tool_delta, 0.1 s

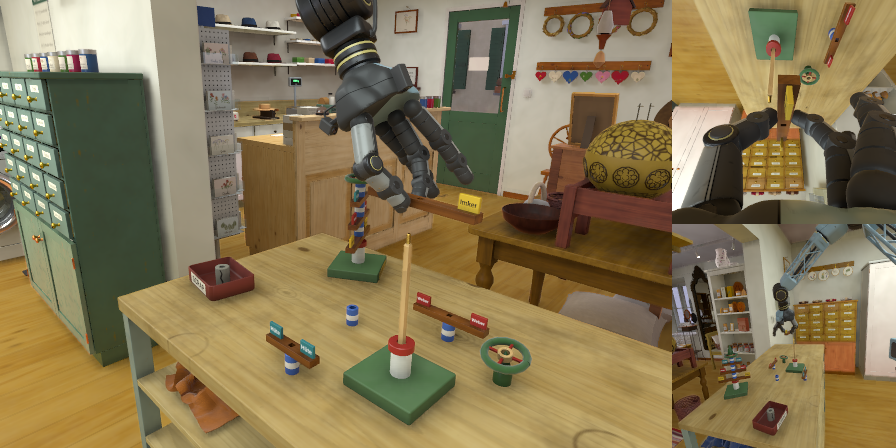R 98 147 592, 36 87 -32, 70 -3 71, 14, tips 0 -19 175, 30 95 176, 0 18 178, -30 98 175. Camera 431, 0 31 95, 100 -1 0

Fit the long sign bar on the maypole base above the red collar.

R502494503500500499486t500513495i500499500m500479491r500500500
